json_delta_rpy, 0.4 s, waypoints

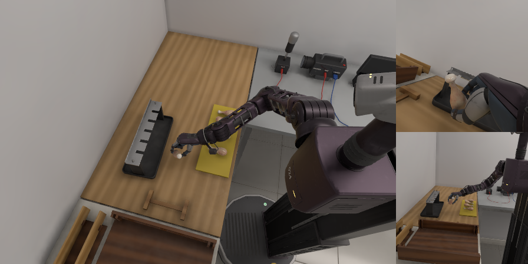R 477 -200 995, 49 33 -81, 87 -22 44, 17, tips 13 19 104, 13 60 105, 5 38 53, -9 36 47, -18 35 43. Base. Camera 401 222 1856, -1 -52 -85, -100 0 1

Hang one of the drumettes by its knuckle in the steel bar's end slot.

{"arm": {"position": {"x": 53.9, "y": 7.6, "z": -12.1}, "rotation": {"roll": 19.0, "pitch": 7.5, "yaw": -29.4}, "grip": 0.03, "thumb": {"thumb_x": 0.4, "thumb_y": 8.4, "thumb_z": -1.7}, "index": {"index_x": 1.1, "index_y": -7.6, "index_z": -1.3}, "middle": {"middle_x": 0.0, "middle_y": -0.5, "middle_z": 0.7}, "ring": {"ring_x": 0.3, "ring_y": -0.2, "ring_z": 0.1}, "little": {"little_x": 0.5, "little_y": -0.5, "little_z": 0.4}}, "base": {"forward": -0.2, "left": 0.0, "turn_left": 0.0}}
